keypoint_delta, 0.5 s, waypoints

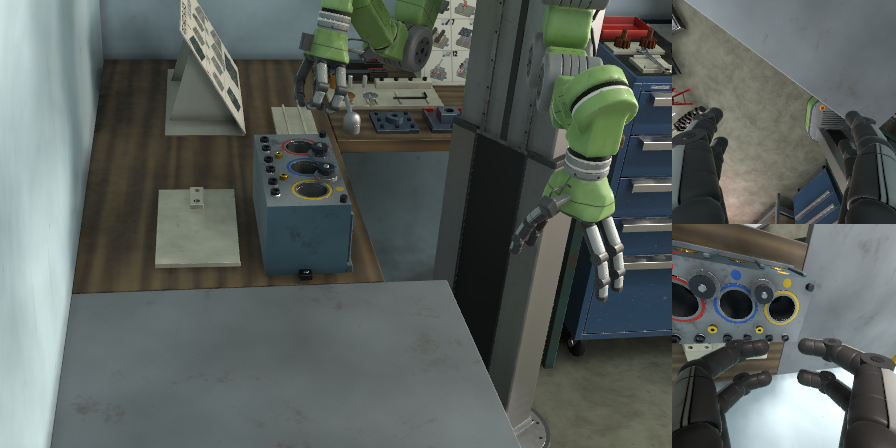R 3 724 1625, -16 93 -34, 36 -27 -89, 26, tips 18 -21 131, 18 21 130, -18 21 131, -18 -21 131. L 369 726 1147, 0 100 0, -68 0 74, 126, tips 18 74 147, 18 -74 147, -18 -74 147, -18 74 147. Base. Camera 1017, 3 51 86, 100 -6 0

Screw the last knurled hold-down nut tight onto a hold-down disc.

R499493496497498491500496493t500500500i500500500m500500500r500500500 L500500500500500501500500501 B500500500
